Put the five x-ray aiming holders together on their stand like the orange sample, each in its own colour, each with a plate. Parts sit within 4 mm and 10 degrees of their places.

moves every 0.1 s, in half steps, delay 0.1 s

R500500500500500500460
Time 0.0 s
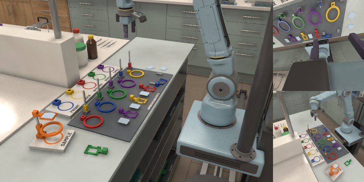C531 R489597530500600501538499593072e559532488

R494506506500500500460
R485516512501500503460
R474532519503500507465
R469546523504500512500
R470568521506502516500
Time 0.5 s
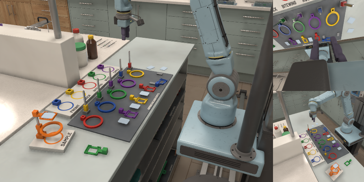C531 R485602533497600502538499593023e556533490

R479588515509502520500
R488588507507502519500
R495576504504502512500
R499550502501500506500
R498524499
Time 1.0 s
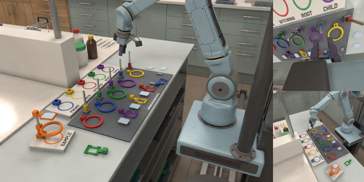C531 R481623536483598507539500592022e551535493

hold
hold
hold
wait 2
R496514502
R490532505500498500500
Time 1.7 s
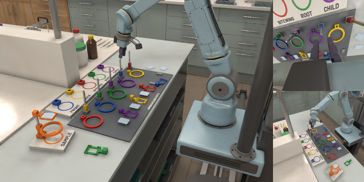C531 R481625536482598507539500592022e550536493

R488550507
R493560507
R498560506
R501550506
R504532505
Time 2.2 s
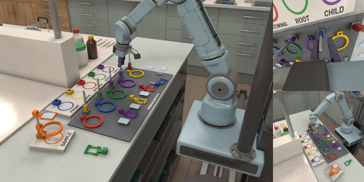C531 R479640538483598507538500593022e543540498

R502516504
hold
hold
R502498501500500500478
hold
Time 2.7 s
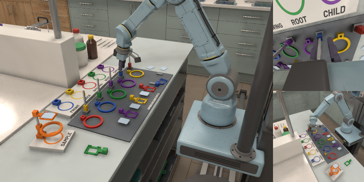C531 R479643539483598507538500593022e541542499

R500500500
hold
hold
hold
hold
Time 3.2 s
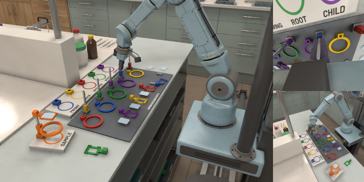C531 R479643539483598507538500593005e542541499

hold
R500486500
R500470500
R498466496
R492472490
R472482473
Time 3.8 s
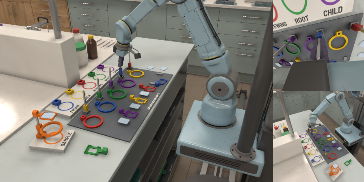C531 R479637538483598507538500593005e544540498

R452488452
R435494434
R428494427
R426496423
R424498422
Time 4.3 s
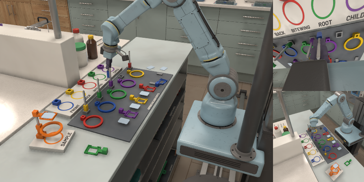C531 R463634523483598507538500593005e538542491

R424498422
R424498422498500499500
R426498423
R426498423
R424498422499500502500
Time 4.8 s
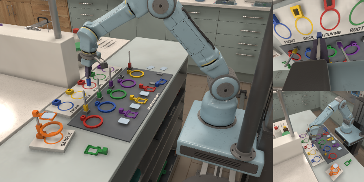C531 R442634501483598506538500593005e525549482

R423498424
R425498425
R426498426
R435498434
R452500452
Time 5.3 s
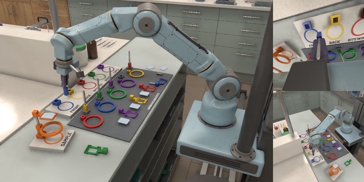C531 R422633480483598506538501593005e511562472

R472500473
R489500491
R498498499
R500500500498500499500
hold
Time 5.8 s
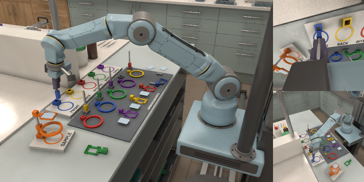C531 R417633475483598506538501593005e506569469

hold
hold
R489506502503500499500
R479514503
R483520501
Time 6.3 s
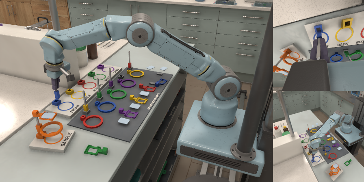C531 R415634475483598507538500593005e505571469

R493518503502500501500
R499518502
R498522499
R500518500
R500512500
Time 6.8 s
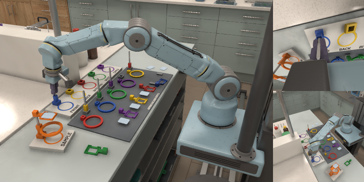C531 R413639475483598507538500593005e502575469

R500506500
hold
hold
R500502500500500500516
hold
hold
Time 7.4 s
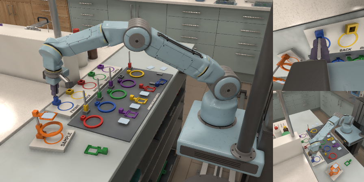C531 R413640475483598507538500593011e502575469

hold
hold
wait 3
R508496491
R518492483
R521484482
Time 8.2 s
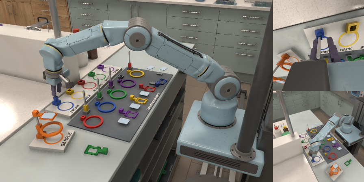C531 R414640474483598507538500593022e503574469

R520480487
R530478486
R546474480
R568472472
R584470469
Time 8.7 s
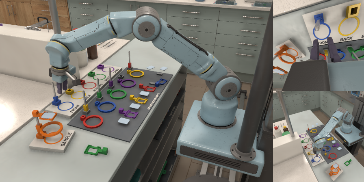C531 R424634469483598507538500593022e510564466

R591470466
R588472467
R573478471
R555482478
R532490487
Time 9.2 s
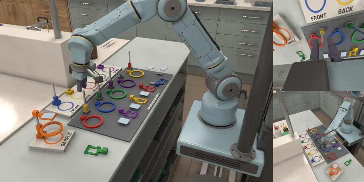C531 R446627461482598507538500593022e529546462

R513496494
hold
hold
hold
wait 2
R492510505
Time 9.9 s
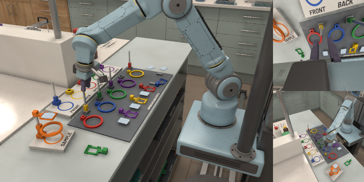C531 R449626459483598507538500593022e533544461

R484524506
R486546507
R494560506
R498560506
R501550506
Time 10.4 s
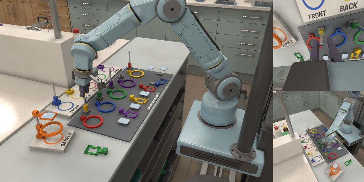C531 R447635461483598507538500593022e528547461

R502532504
R502516504
hold
hold
R500500500500500500478
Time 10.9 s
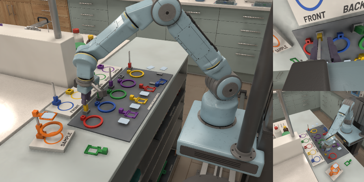C531 R447643462483598507538500593022e525549461

hold
hold
hold
hold
hold
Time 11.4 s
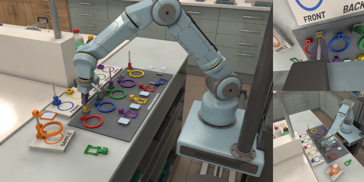C531 R447643462483598507538500593005e525549461

hold
hold
R500484500
R500470500
R498466503
R493472510
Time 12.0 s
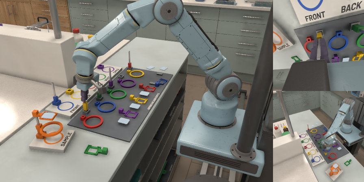C531 R447638462483598507538500593005e527548462

R479480532
R463486557
R448492576
R443494585498500499500
R441494588
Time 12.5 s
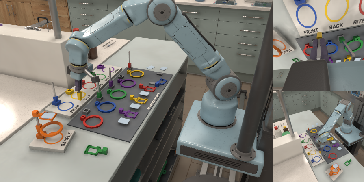C531 R438634476483598507538500593005e523551468

R441494588
R451496573
R462498559499500502500
R478498534
R492498512
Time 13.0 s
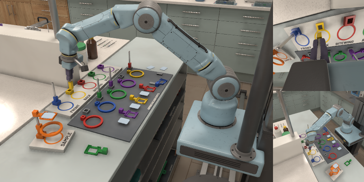C531 R425633496484598506538501593005e512561479

hold
hold
R500500500
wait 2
R491508503
R484516506503502499500
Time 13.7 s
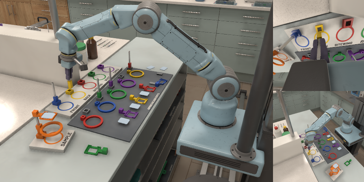C531 R425633496483598506538501593005e511562480

R487520506
R494518501
R499518502
R500520500
R500516500
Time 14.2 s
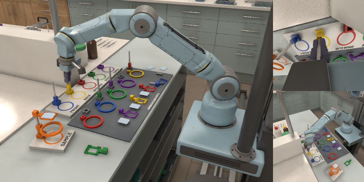C531 R422638498484598507539499592005e508566480

R500512500
hold
R500502500
hold
hold
R500500500500500500516
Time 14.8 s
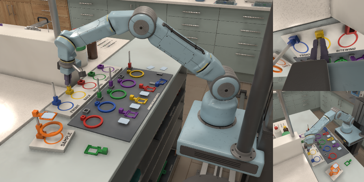C531 R422640498484598507538500592005e508567480

hold
hold
hold
hold
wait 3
R511496490
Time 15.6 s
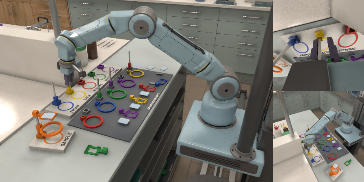C531 R422640497484598507538500592022e508567480

R519492481
R521484482
R520478487
R532474487
R551470483
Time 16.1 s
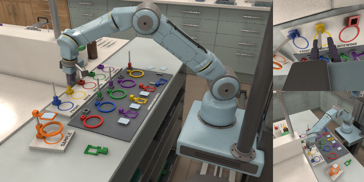C531 R426637494483598507539500592022e512562478

R574466481
R588462478
R593462474
R590468475500500500500
R580480480
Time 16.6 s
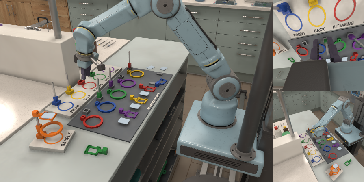C531 R446628488483598507538500592022e529545475

R559492486500500500500
R531500492
R512502496
hold
hold
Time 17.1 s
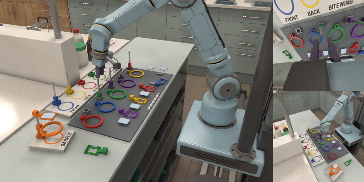C531 R460625485482598507539500592022e541538473

hold
hold
hold
R492514505500498500500
R486530507
R487548509
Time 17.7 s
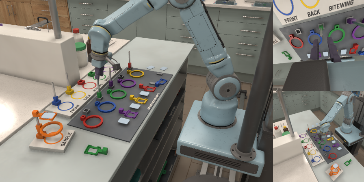C531 R459628486483598507538500593022e540539473

R496558507
R498558506
R501550506
R502532504
R501514503
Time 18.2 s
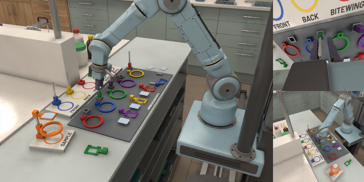C531 R458642487483598507538500593022e532543474

R501506503
R502502501
hold
R500498500500500500478
hold
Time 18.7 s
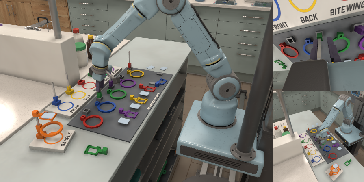C531 R458643488483598507538500593022e532544475

hold
hold
hold
hold
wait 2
R500484500
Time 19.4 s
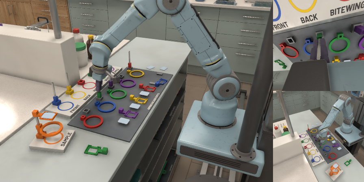C531 R458643488483598507538500593005e532544475

R500470500
R500466504
R495472511
R487480539
R480488568
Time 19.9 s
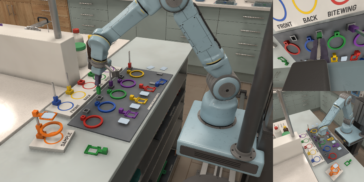C531 R457636490483598507538500593005e534542475

R472492591
R468494601e472524544
R468494605497500501500e470528547
R469496604e468532553
R469496606e469536556
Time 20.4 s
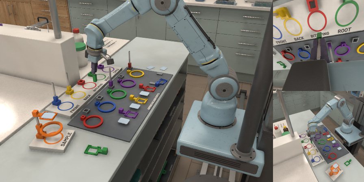C531 R449634516483598506538501593005e528547486

R470496602e469540556
R472496587e473538549
R480498568e478532541
R488498537
R496500514
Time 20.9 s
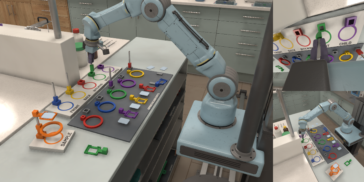C531 R442633540483598506538501593005e521557500

R499500502
hold
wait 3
R494506506501502498500
R489514510
R491520506501502498500
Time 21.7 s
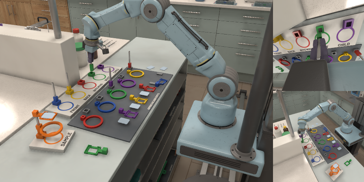C531 R442633541484598506538500592005e520559502

R496518502
R498518499
R500520500
R500518500
R500512500
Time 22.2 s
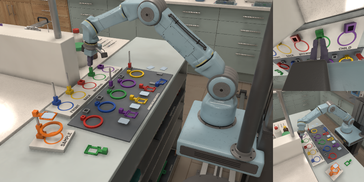C531 R440639541484599507539500592005e517562502

R500508500
hold
hold
R500500500500500500516
hold
